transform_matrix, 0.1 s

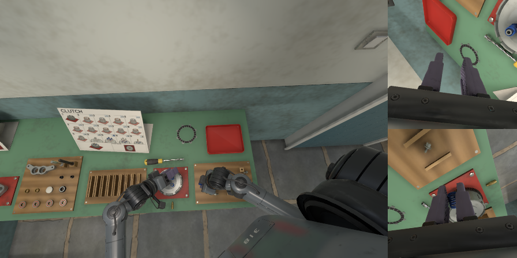R 215 -109 914, 12 21 -97, -56 82 11, 16. L 352 -29 979, 6 -78 -62, 45 58 -68, 31. Base. Head -39 69. Camera 203 -35 1803, 28 -23 -93, -64 -77 0
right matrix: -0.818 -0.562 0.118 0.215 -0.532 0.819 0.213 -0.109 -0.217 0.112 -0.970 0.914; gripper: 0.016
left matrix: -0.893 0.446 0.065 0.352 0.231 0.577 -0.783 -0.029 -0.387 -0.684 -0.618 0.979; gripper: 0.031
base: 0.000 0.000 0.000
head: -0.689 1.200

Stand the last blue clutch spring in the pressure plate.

right matrix: -0.610 -0.763 0.213 0.255 -0.694 0.644 0.320 -0.105 -0.382 0.048 -0.923 0.924; gripper: 0.000
left matrix: -0.893 0.445 0.063 0.351 0.231 0.575 -0.785 -0.029 -0.386 -0.686 -0.617 0.979
